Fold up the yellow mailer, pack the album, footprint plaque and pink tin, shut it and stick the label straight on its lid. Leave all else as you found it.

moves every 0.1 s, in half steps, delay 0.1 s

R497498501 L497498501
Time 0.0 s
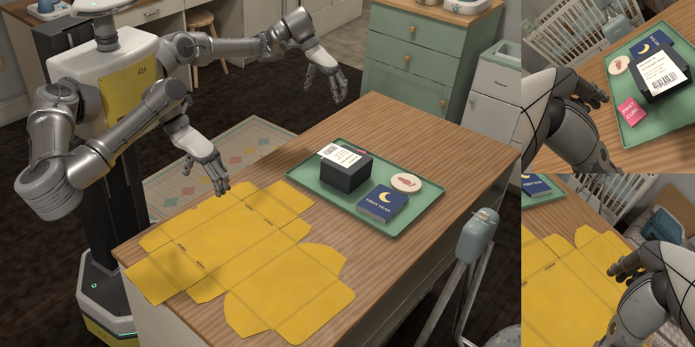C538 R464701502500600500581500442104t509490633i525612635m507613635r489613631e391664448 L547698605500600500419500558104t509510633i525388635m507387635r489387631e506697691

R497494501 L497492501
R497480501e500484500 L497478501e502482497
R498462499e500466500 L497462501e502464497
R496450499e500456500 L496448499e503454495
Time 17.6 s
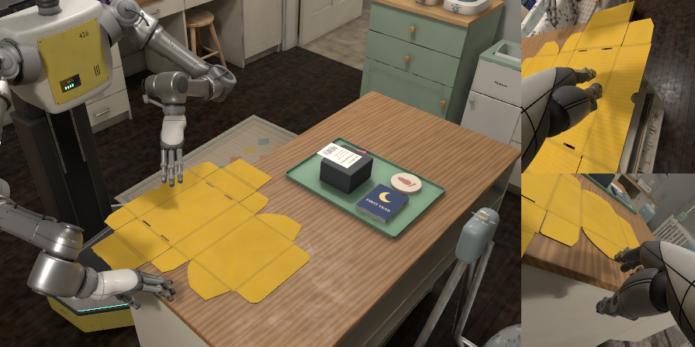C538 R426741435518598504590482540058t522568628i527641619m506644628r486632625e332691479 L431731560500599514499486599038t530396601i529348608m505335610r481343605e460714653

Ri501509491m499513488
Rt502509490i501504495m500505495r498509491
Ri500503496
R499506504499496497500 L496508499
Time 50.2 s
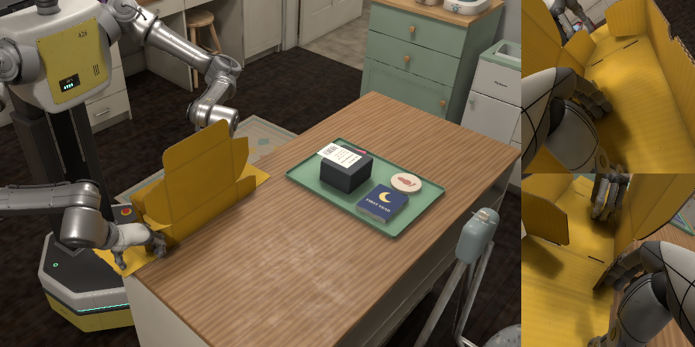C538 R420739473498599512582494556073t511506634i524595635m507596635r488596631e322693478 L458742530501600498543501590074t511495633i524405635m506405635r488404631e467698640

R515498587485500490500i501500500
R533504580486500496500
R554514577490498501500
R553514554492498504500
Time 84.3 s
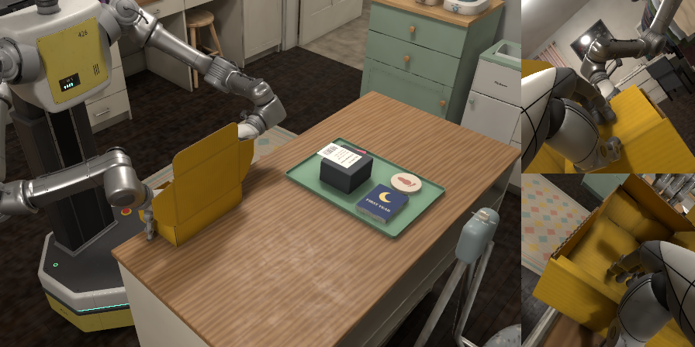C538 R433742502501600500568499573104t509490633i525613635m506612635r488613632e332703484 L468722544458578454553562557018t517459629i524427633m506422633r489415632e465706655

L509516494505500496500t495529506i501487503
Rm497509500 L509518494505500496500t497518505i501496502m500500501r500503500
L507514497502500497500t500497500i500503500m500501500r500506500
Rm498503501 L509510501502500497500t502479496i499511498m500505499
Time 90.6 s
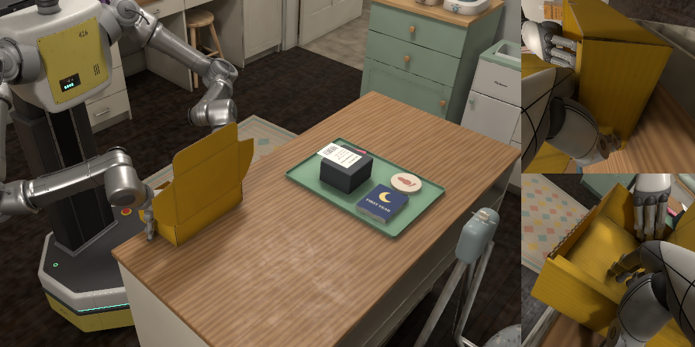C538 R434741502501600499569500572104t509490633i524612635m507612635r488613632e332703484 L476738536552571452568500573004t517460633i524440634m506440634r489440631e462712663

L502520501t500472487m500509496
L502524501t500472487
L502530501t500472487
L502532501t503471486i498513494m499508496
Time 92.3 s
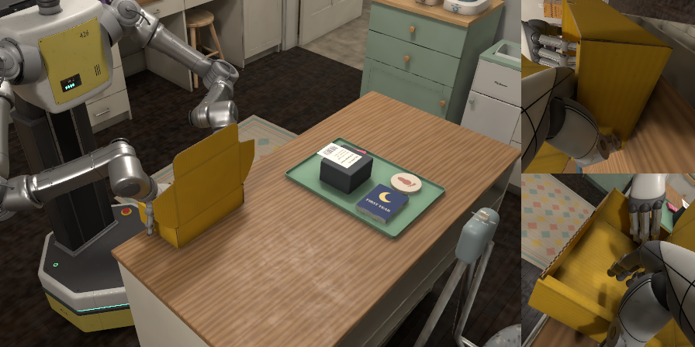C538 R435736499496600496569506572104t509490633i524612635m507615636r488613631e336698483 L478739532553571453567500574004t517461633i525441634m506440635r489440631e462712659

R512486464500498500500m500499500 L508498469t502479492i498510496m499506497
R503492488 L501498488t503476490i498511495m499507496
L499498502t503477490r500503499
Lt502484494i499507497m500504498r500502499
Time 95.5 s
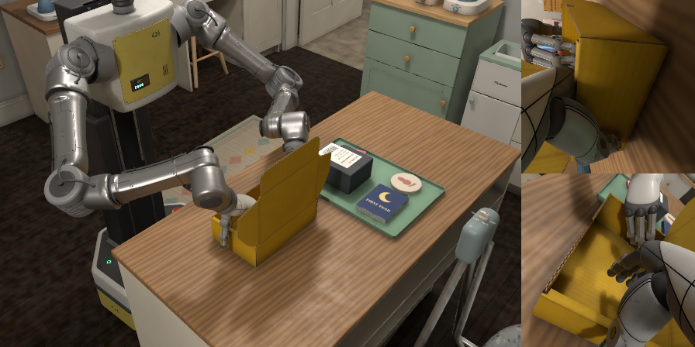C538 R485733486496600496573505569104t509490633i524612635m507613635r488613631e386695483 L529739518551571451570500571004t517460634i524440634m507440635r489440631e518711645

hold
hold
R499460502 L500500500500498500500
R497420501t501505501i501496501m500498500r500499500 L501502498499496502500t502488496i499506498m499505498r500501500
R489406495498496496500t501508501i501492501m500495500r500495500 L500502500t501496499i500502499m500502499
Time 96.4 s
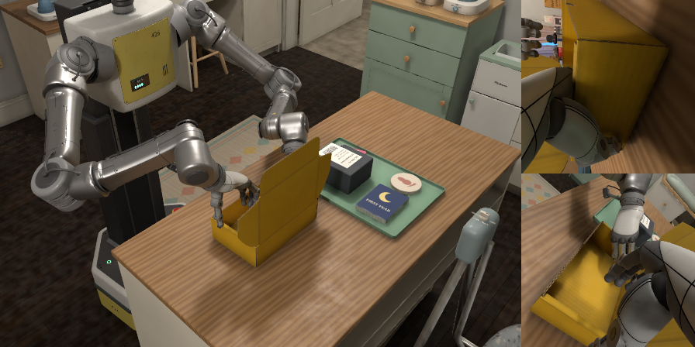C538 R479712482512599492560499580077t511505634i525597636m507601635r488601631e379687478 L529739517552571451569500573008t516463634i524438634m507438635r489438631e517713645

R457482471489456466500t502511500i500490500m500489500r500489500 L488456507t500501500i500498500m500498500r500498500
R457484471489456466500t502511500i500490500m500489500r500489500 L486446510t499505499i500493500m500492499r500493500
R458486472488456463500t502510500i500489500m500489500r500489500 L488442511t500502500i500497501m500496500r500496500
R458488472488456463500t501509500i500489500m500490500r500490500 L497428512501496503500t499504500i501495501m500495500r500495500
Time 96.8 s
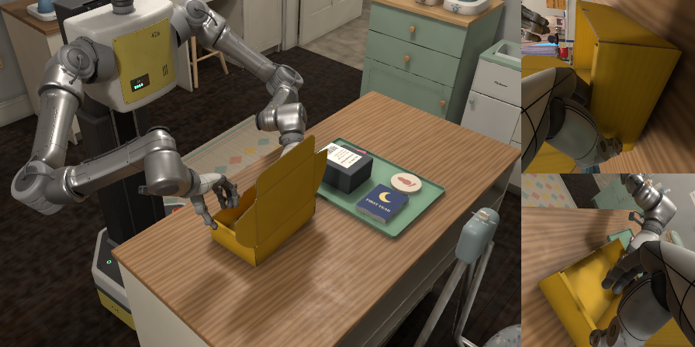C538 R472709476536593492535495594054t513517634i525585636m507588635r488589631e371688478 L527730519552570451568500573015t516465634i524434634m507434635r489434631e519710645

R458488470489458466500t501508500i500494500m500490500r500490500 L507418519500488507500t499506501i501493501m500495501r500494500
R459488468489458466500t500502500i500495500m500495500r500495500 L518436541499474516500t499509500i501490500m500491500r500491500
R464486467487458465500t500502500m500495500r500495500 L532466564499460523500t498510500i500489500m500490500r500489500
R473482465487456465500i500497500m500499500 L538488576498454528500t498511500i500489500m500489500r500489500
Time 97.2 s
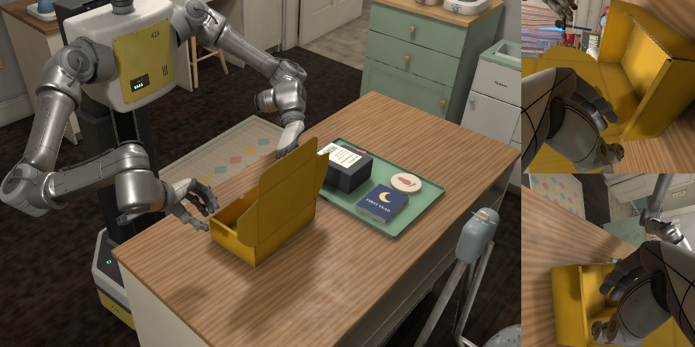C538 R465706469562579501502498600036t514524634i525576636m506578635r488578632e363690479 L529717525552575458558506581031t515473634i525425635m507426635r489426631e522706647

R484480463487456465500t501510498i499493498m500497499 L542496578498452528500t498511500i500489500m500489500r500489500
R503480466486456467500t500501500i500500499m500499500 L551500572500452529500t498511500i500489500m500489500r500490500
R527480470487460470500i500502500 L559502559500452529500t498511500i500489500m500490500r500489500
R563474474493476481500t499497501e584454489 L572500529499450526500t498511500i500489500m500490500r500489500
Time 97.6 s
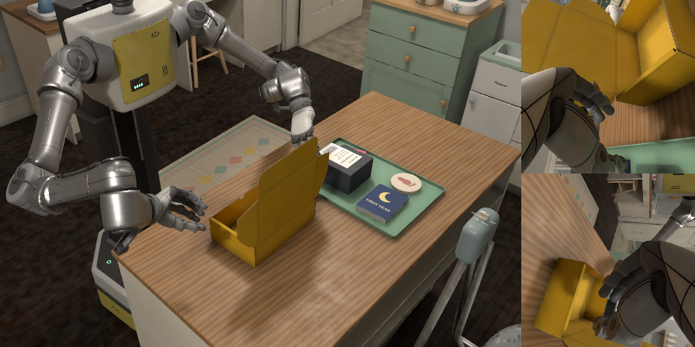C538 R463701462578561517471510595029t515529633i524572635m506575635r488576632e366690479 L538716541546585475524516596059t512486634i525411635m507412635r489412631e520711656

R584470479e594440488 L582498497499450526500t498511499i500489500m500489500r500489500
R558476488497500501500 L585494473498452528500t498511499i500489500m500489500r500490500
L581494461498452528500t498511500i500490500m500489500r500490500
R501496503 L578490456499452526500t498510500i500490500m500489500r500490500
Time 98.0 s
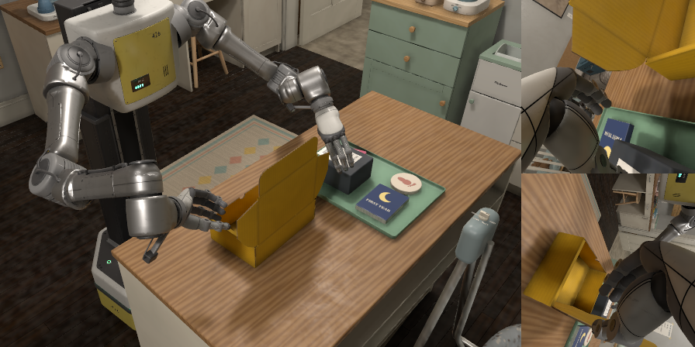C538 R476697458580556522464514592032t515527634i525574635m506575635r488576632e382681477 L556716540534593489485517597088t510501634i525396636m507398635r489397631e519711649

L576490454499452526500t499507499i500493499m500491500r500491500
L579492457498450525500
L581496458498450525500
L581506458498452525500
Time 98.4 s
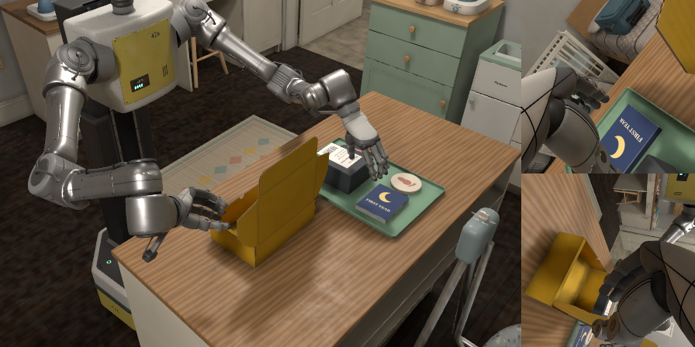C538 R476697458580557521465514593032t515527634i525574635m506575635r488576632e382681477 L572715530516599497448511585104t509509633i525388635m507387635r489387632e519703631

L572520461499456523500
L548552474498468513500
L521574490499484504500
L507558500
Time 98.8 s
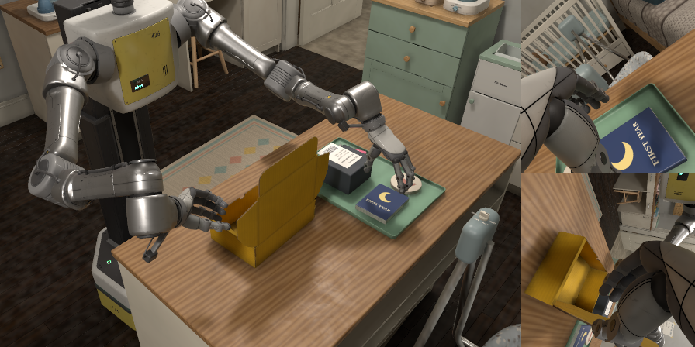C538 R476697458580557521465514593032t515527634i525574635m506575635r488576632e382681477 L584725523501600500426501567104t509510633i525387635m507387635r489387632e516691612

hold
L499502504498500499500
hold
L498500503
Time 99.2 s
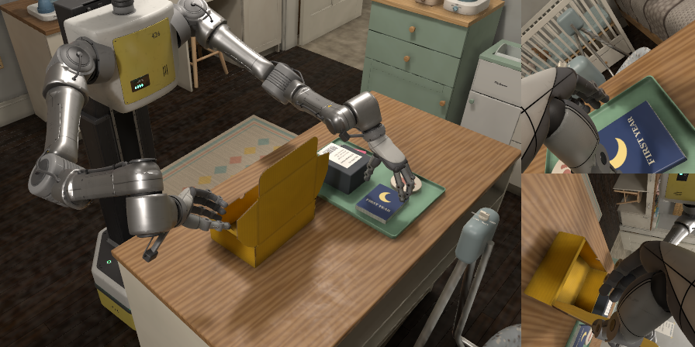C538 R476696458580557521465514593032t515527634i525574635m506575635r488576632e382681477 L585728523501600499426501567104t509510633i525387635m507387635r489387632e515692612

hold
R499496504
L497498505
hold
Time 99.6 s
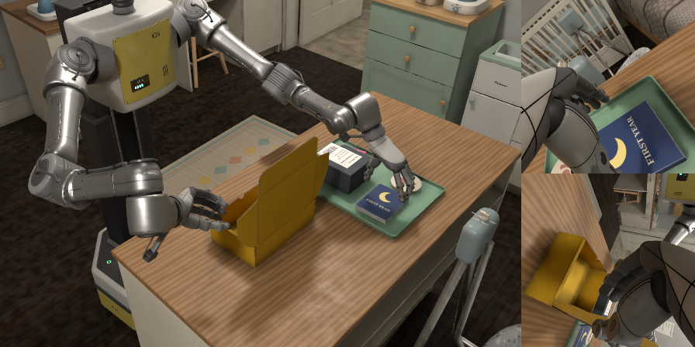C538 R476696458580557521465514593032t515527634i525574635m506575635r488576632e382681477 L585728523501600499426501567104t509510633i525387635m507387635r489387632e515692612

R499496504
hold
hold
L497532501
L495564497
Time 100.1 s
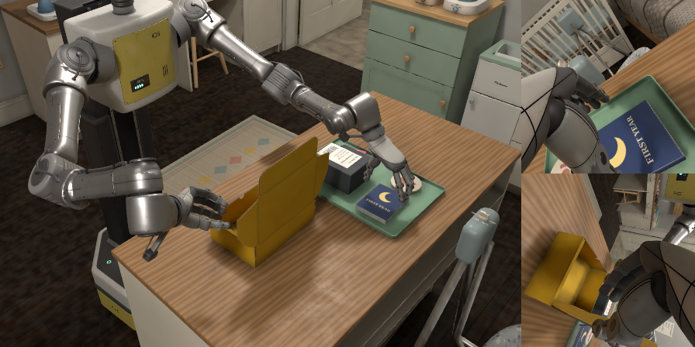C538 R476696458580557521465514593032t515527634i525574635m506575635r488576632e382681477 L585728523501600499426502567104t509510633i525387635m507387635r489387632e515693612

L497564498
L497540501
L498522503
L498510503t501495501i500505501m500502500r500502500
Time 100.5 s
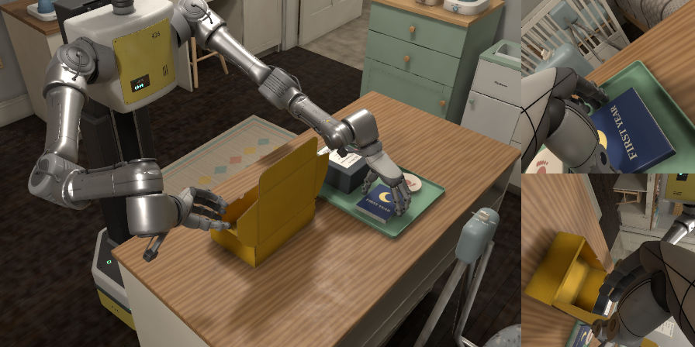C538 R476696458580557521465514593032t515527634i525574635m506575635r488576632e382681477 L584740522501600499426501567104t509510633i525387635m507387635r489387632e512696611

Lt501492501i500508501m500505500r500505500
L498500503
Lt500500501i500499500m500505500r500504500
Li500499500m500505500r500504500
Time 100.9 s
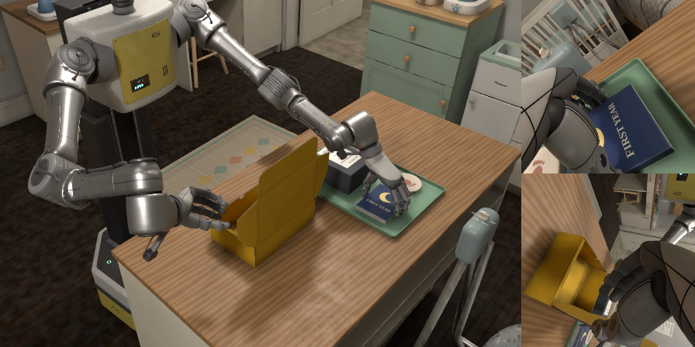C538 R476696458580557521465514593032t515527634i525574635m506575635r488576632e382681477 L584741522501600499426502567098t509506633i525392635m507391635r489391631e512696610

Lm500505500r500501500
Lt500493501i500505501m500501500
Lt500484503i499509502m500502501r500501500
Lt501477503i499512502m500505501r500502500
L498488506t500478503i499512502r500503501
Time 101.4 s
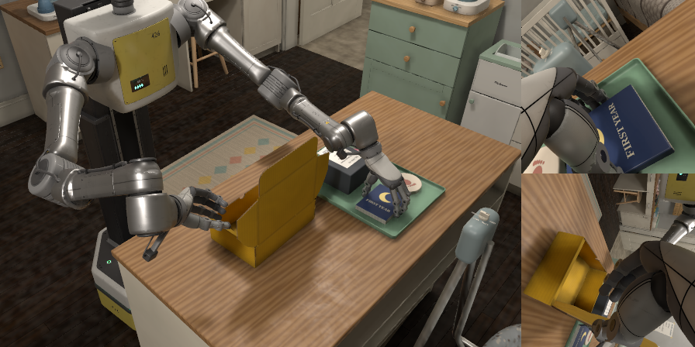C538 R476696458580557521465514593032t515527634i525574635m506575635r488576632e382681477 L584741522501600499426501567097t509506634i525393635m507392635r489392631e512696610

L499474504t500479502m500506500r500504501
L498452503t500479502
L498434503t500479502r500503500
L498426503t500480502m500506500
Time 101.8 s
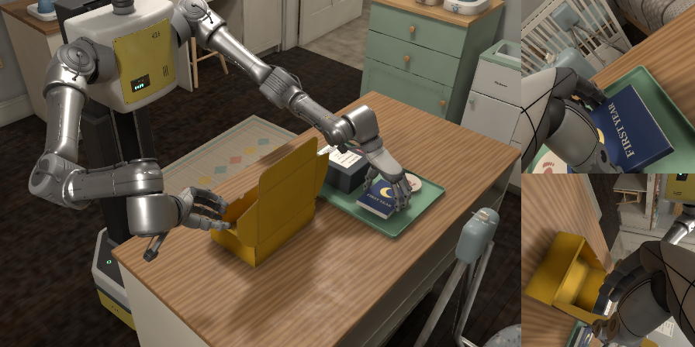C538 R476696458580557522465514593032t515527634i525574635m506575635r488576632e382681477 L584735522501600499426501567096t510505634i525393635m507393635r489392632e513695611

L498426503t500480502
L498428503t500480502r500504501
L499434504t499480502
L501456503t499480502
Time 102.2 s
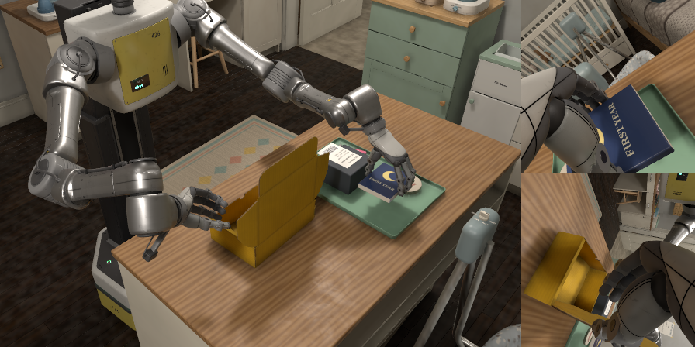C538 R476696458580557521465514593032t515527634i525574635m506575635r488576632e382681477 L584718522501600499426502567096t510505634i525393636m507393635r489392632e516689611

Lt499480502r500503500
Lt499480502
L498498503t499480502
L493496507t499480502r500504501
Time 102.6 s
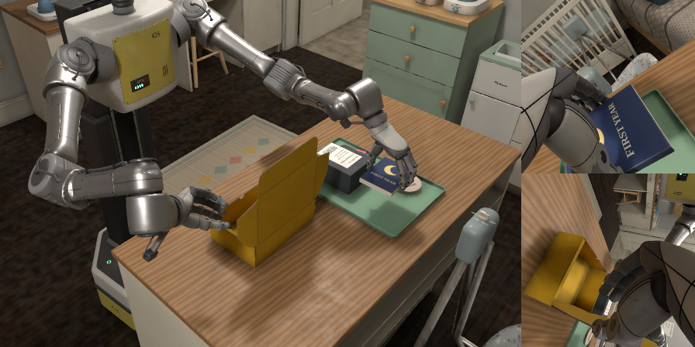C538 R476696458580557521465514593032t515527634i525574635m506575635r488576632e382681477 L584717522501600499426501567096t510505634i525393636m507393635r489392631e516688611

L464498529t499480502
L432498551t499480502e503566560
L417498563500502500500t499480502r500503500
L414496565t499480502
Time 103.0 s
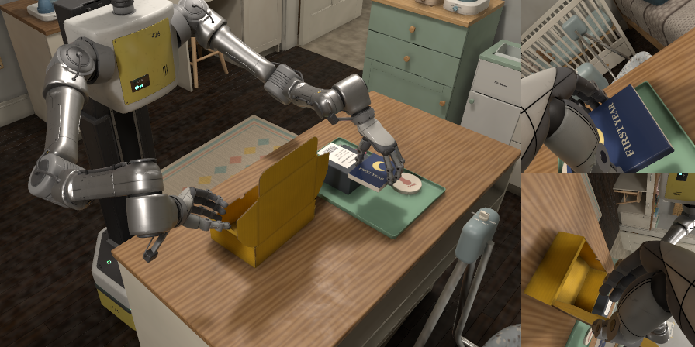C538 R476696458580557522465514593032t515527634i525574635m506575635r488576632e382681477 L575716529502600499426502567096t510505634i525393636m507393635r489393632e517696618

L415500563t499480502
L416500562t499480502r500504501
L417500560t498480502
L414498553t498480502
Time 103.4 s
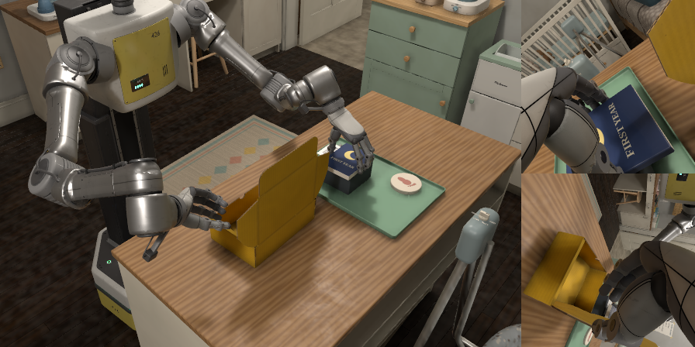C538 R476696458580557522465514593032t515527634i525574635m506575635r488576632e382681477 L557716541502600498426503568096t510505634i525393636m507393635r489393631e514711630

L411498530t498480502
L407500498t498480502i500512502r500503500
L415498462t498480502
L423498435t498480502
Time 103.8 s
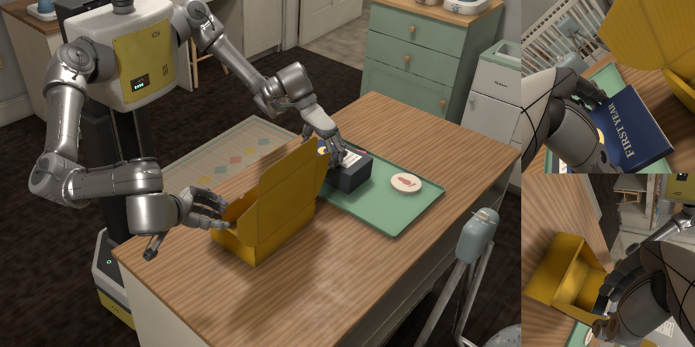C538 R476696458580557521465514593032t515527634i525574635m506575635r488576632e382681477 L538716545502600498426503568096t510505634i525393636m507393635r489392631e508719633

R499498502 L430498425t498480502r500504501
L433498424t498480502e489474445
L432496426500502500500t498480502e512456457
L433496427t498480502e514450457
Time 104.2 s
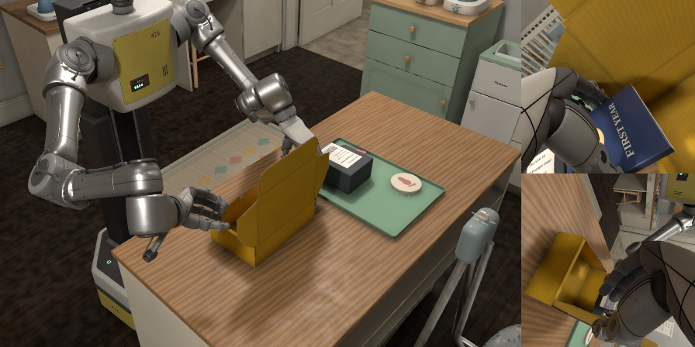C538 R476696458580557521465514593032t515527634i525574635m506575635r488576632e382681477 L521717526502600500427501568096t510505634i525393636m507393635r489393632e504714618

L433498427t498480502e510446452
L432498426t498480502e512436450
L433500424t498480502i499512502e511428447
L437508429t498480502e507428450
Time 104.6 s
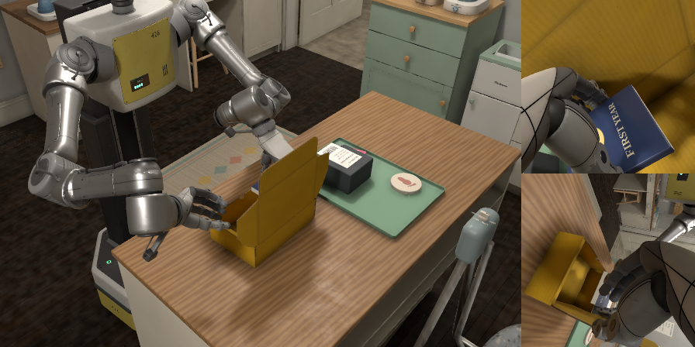C538 R476696458580557521465514593032t515527634i525574635m506575635r488576632e382681477 L507717509502600500427501568096t510505634i525393636m507393635r489393632e506701607

L450536445t498480502e503450466
L468566465t498480502e491488482
L484588484t498480502e483526501
L494592498t498480502e482540509
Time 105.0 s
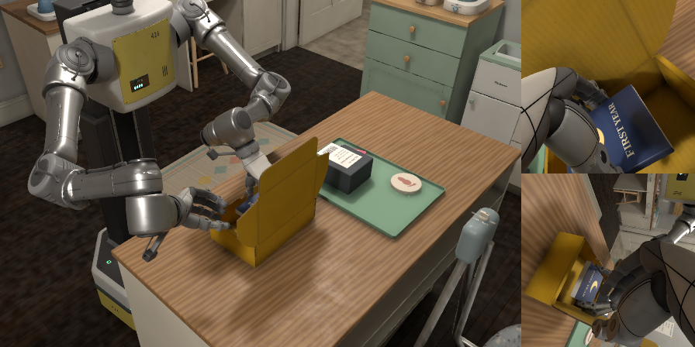C538 R476696458580557521465514593032t515527634i525574635m506575635r488576632e382681477 L500727500502600500427501568096t510505634i525393636m507393635r489393632e506695602

L499570504t498480502
L499540504t497480502
L499518504t497480502
L501510503t498485502i499509502m500505501r500503500
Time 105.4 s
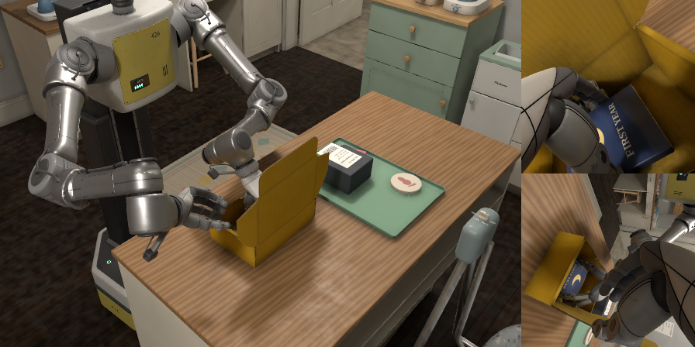C538 R476696458580557521465514593032t515527634i525574635m506575635r488576632e382681477 L499741500501600500427501568096t510505634i525393636m507393635r489393632e503701604

L501504503t499495501i500503501m500502500r500501500
Lt500501500i500499500m500499500r500499500
L501500503
Li500499500m500499500r500499500
Lt500499500i500499500m500498500r500499500
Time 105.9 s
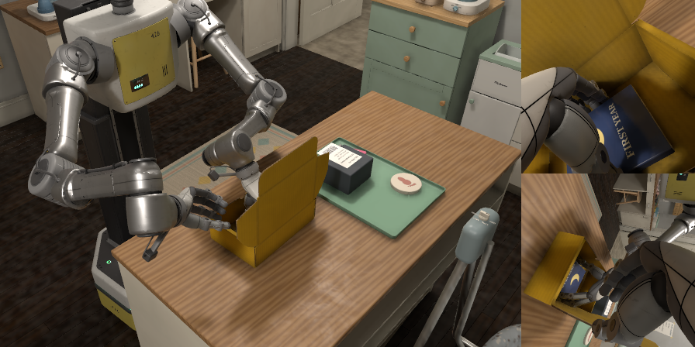C538 R476696458580557521465514593032t515527634i525574635m506575635r488576632e382681477 L499742500502600499427502568100t509508634i525391635m507392635r489391631e503702604

Lt500501500i500498500m500496500r500497500
Li500498500m500496500r500497500
Lt500501500m500496500
hold
L498494503i500501500m500499500r500501500
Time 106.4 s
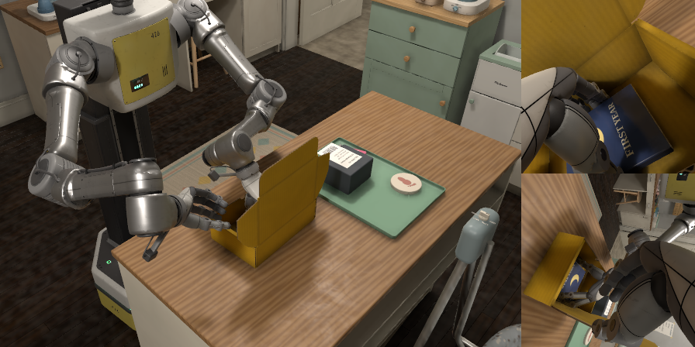C538 R476696458580557521465514593032t515527634i525574635m506575635r488576632e382681477 L500742500502600499427502568104t509509634i525388635m507388635r489388632e503702604

L498458503i500502500
L501412503
L505390511t500499500i500497499r500499500e522448488
L513392521500498500500e528448494
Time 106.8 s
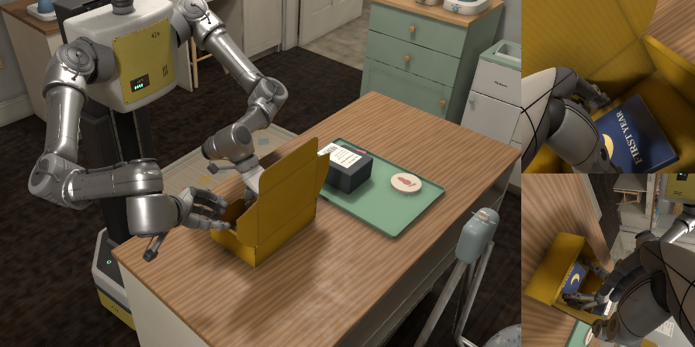C538 R476696458580557522465514593032t515527634i525574635m506575635r488576632e382681477 L499733500501600499427502568102t509509633i525394637m507388635r489389631e504699603

L536420543500496500500m500501500e537468520
L557454566500496500500t500501500i500496499e544492549
L570480583500494500500i500496499e548504568
L574494588502494501500t500501500
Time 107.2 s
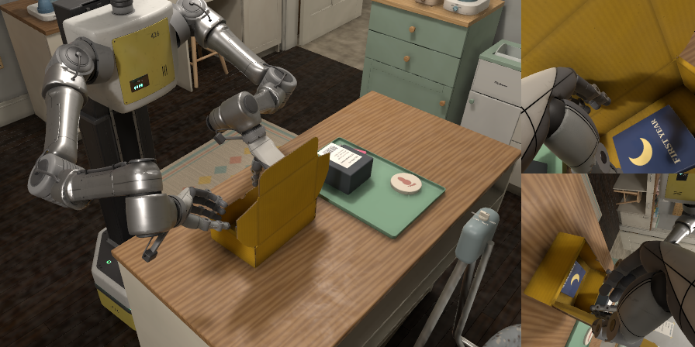C538 R476696458580557522465514593032t515527634i525574635m506575635r488576632e382681477 L506716508502600498425502567102t509508633i525392636m507388635r489388632e512693608

L573500589502494501500
L572502586502494501500
L572502586500494500500
L572500586500494500500e533500584
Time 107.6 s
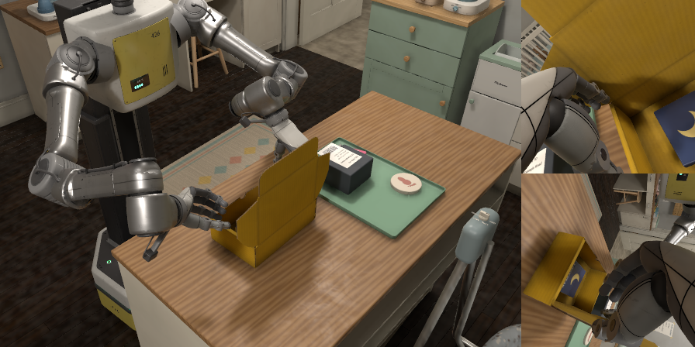C538 R476696458580557521465514593032t515527634i525574635m506575635r488576632e382681477 L524716529501600498422502563104t509509633i525389635m507388635r489388632e523696631

L572500586500494500500e528496584
L571500585502494501500e524494583
L577500580503494499500
L584498568501494498500
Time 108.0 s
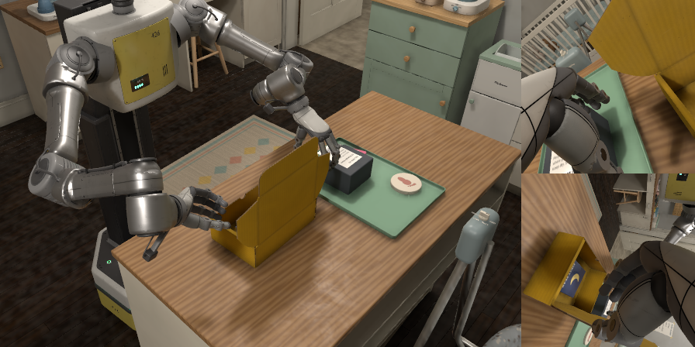C538 R476696458580557521465514593032t515527634i525574635m506575635r488576632e382681477 L539716547501600499420502559104t509509633i525389635m507388635r489388632e528695649

L594496543500494500500
L604492517500494500500
L607490494500494500500
L608488483498494499500
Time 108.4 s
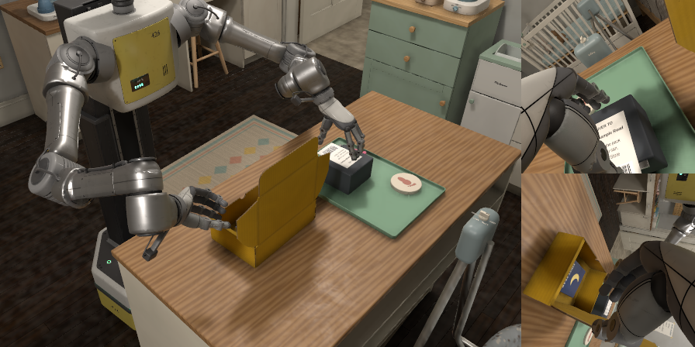C538 R476696458580557521465514593032t515527634i525574635m506575635r488576632e382681477 L557716554501600499418501557104t509509633i525389635m507388635r489388632e530692655

L606488477499494497500
L605488479499494497500e505462448
L605488479499494497500
L606490477499494497500
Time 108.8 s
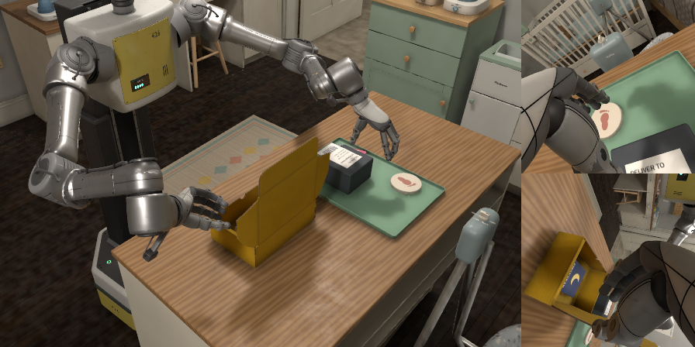C538 R476696458580557521465514593032t515527634i525574635m506575635r488576632e382681477 L581714550500600500415500553104t509509633i525389635m507388635r489388632e531685647

L602504477498494496500
L594522478
L561556488
L525584495499498497500
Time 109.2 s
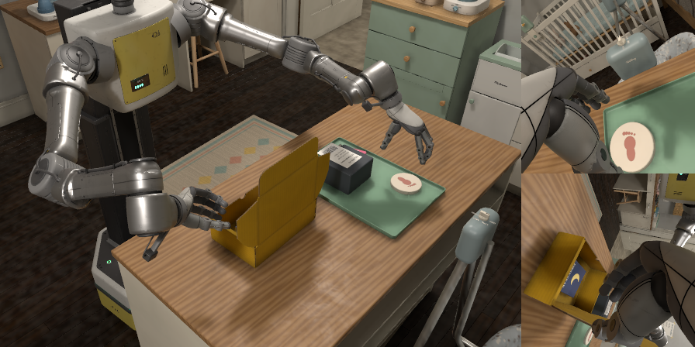C538 R476696458580557521465514593032t515527634i525574635m506575635r488576632e382681477 L603715546500600500413501550104t509509633i525389635m507388635r489388632e530677631

L504566501
L497526501
hold
hold
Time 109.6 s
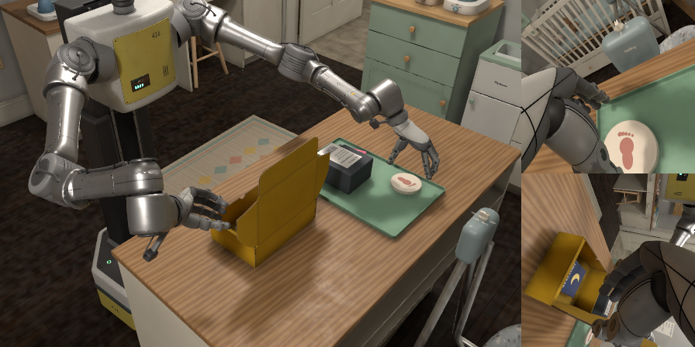C538 R476696458580557521465514593032t515527634i525574635m506575635r488576632e382681477 L607728545501600499413501549104t509509633i525389635m507388635r489388632e527681626

hold
hold
L495534504
L494566506
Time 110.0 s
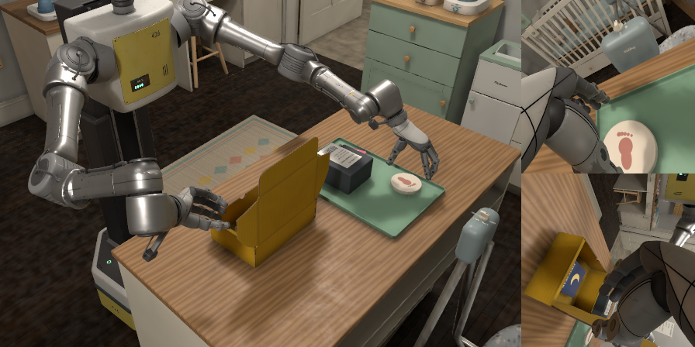C538 R476696458580557521465514593032t515527634i525574635m506575635r488576632e382681477 L607728545502600499413502549104t509509633i525389635m507388635r489388632e526683626

L495564504
L498540503
L495520504
L497508505t500498500m500501500r500501500
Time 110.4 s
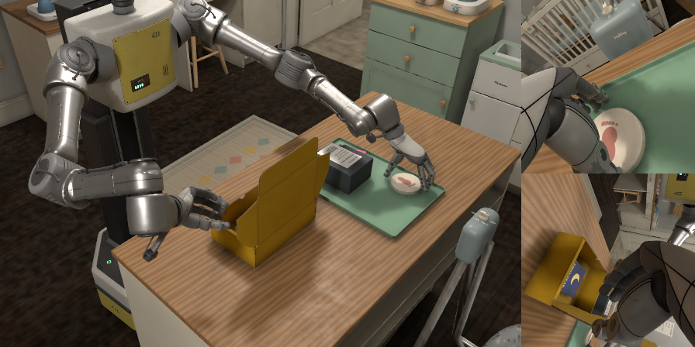C538 R476696458580557521465514593032t515527634i525574635m506575635r488576632e382681477 L607740545501600500413501549104t509509633i525389635m507388635r489388632e524687624

L498502503t501495500i500504500m500505500r500505500
L498502503t501492500i500507500m500508500r500508500
Lt501495500i500509500m500511500r500510500
Lt501495500i500504500m500505500r500504500
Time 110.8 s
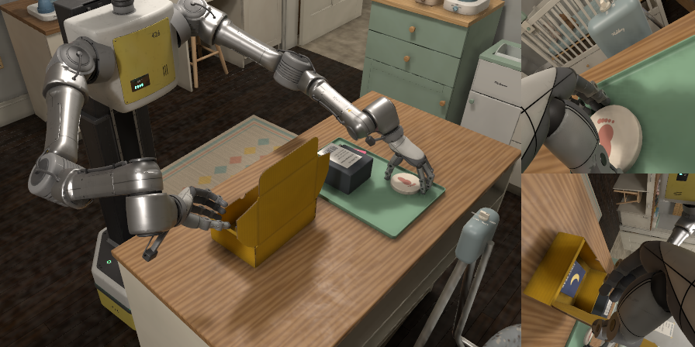C538 R476696458580557521465514593032t515527634i525574635m506575635r488576632e382681477 L607741545502600499413502549095t510504634i525394636m507392635r489393631e524687624

Lt501495500i500504500m500505500r500504500
Lt500491501m500502500r500503500
Lt500484501i500507501m500505500
L498498503t501477501i499510501m500507500
L498488503t501478501
L498474503t501477500i499511500m500509500r500503500
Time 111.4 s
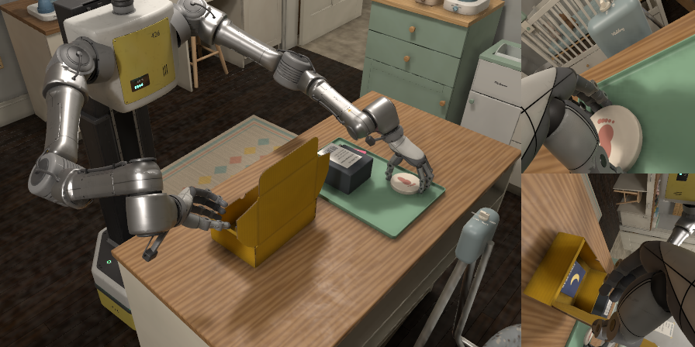C538 R476696458580557521465514593032t515527634i525574635m506575635r488576632e382681477 L607741545501600500413501549085t510500634i525400636m507397635r489400631e524687624

L497452505t500478500e511476505
L497434505t500478500i499511501
L497428505t500478500r500504500
L498430503t500478500
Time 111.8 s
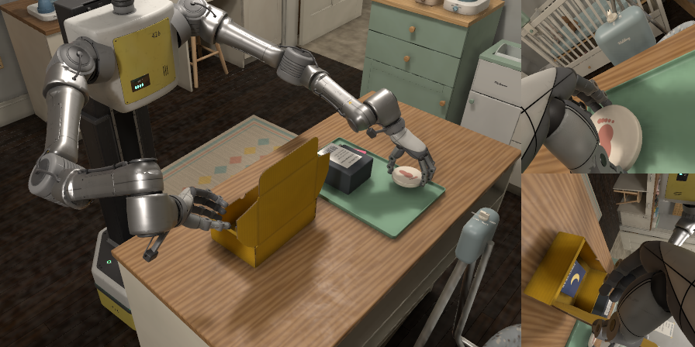C538 R476696458580557521465514593032t515527634i525574635m506575635r488576632e382681477 L607731545502600499413502549085t510499634i525400636m507397635r489401631e527682628

L499428502t500478500
L498434503t500478500
L497458505t500478500
Lt500478500
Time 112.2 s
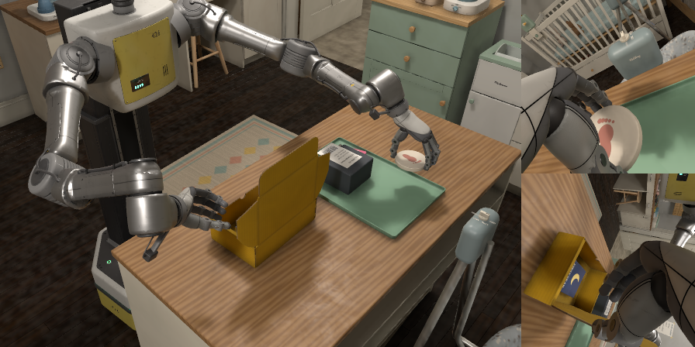C538 R476696458580557521465514593032t515527634i525574635m506575635r488576632e382681477 L607718545502600499413502549085t510499634i525400636m507397635r488401631e529677628

Lt500478500
Lt500478500
L491498503500504500500t500478500
L455498506500516500500t500478500
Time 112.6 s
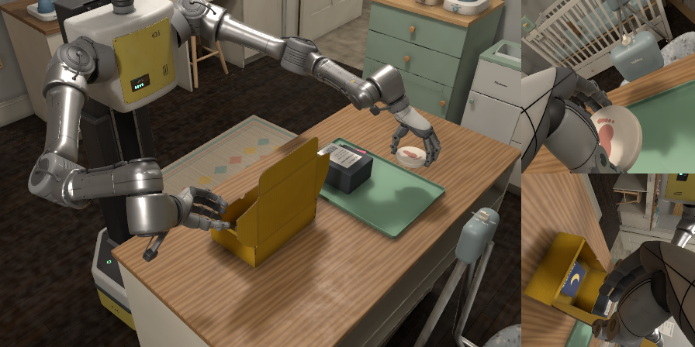C538 R476696458580557521465514593032t515527634i525574635m506575635r488576632e382681477 L607717545502600499413502549085t510499634i525400636m507397635r488401631e529676628

L419498513500528500500t500478500
L400496517499536502500t499478500r501504500e513530578
L397498518499538502500t499478500e510522572
L396498515499536502500t499478500
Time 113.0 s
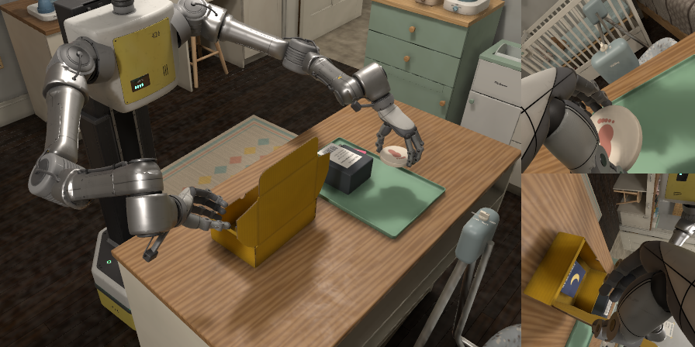C538 R476696458580557522465514593032t515527634i525574635m506575635r488576632e382681477 L592716546502600499423502564085t510499634i525400636m507397635r489401631e531682642

L396500515501536503500t499478500
L396498515501538503500t499478500
L396498515501538503500t499478500
L396498515501538503500t499478500
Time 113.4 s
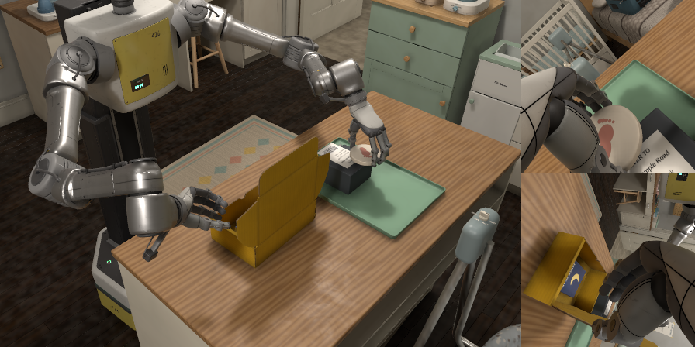C538 R476696458580557522465514593032t515527634i525574635m506575635r488576632e382681477 L571717549502600498443503582085t510499634i525400636m507397635r489401631e532687655

L396498512501538503500t499478500
L398498502501536503500t499478500
L401498487501536503500t499478500
L409500464501538503500t499478500
